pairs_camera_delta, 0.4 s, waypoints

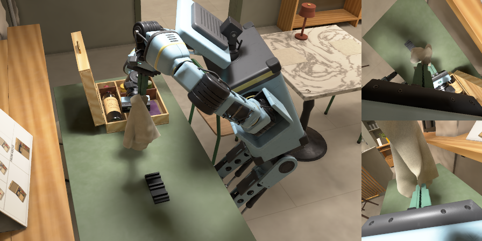R -165 16 1518, 13 83 -54, -99 8 -12, 2. L -134 -102 1377, -12 89 45, -82 -34 45, 2. Base. Camera 1192, 3 -78 -62

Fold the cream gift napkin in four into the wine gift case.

R: position x=+2 y=-22 z=+11 rotation rx=+6.2 ry=-1.9 rz=-0.2 grip=+3 | L: position x=+4 y=+5 z=-3 rotation rx=+0.4 ry=+13.1 rz=+11.0 grip=+1 | base forward=+0 left=+0 turn_left=+0.0
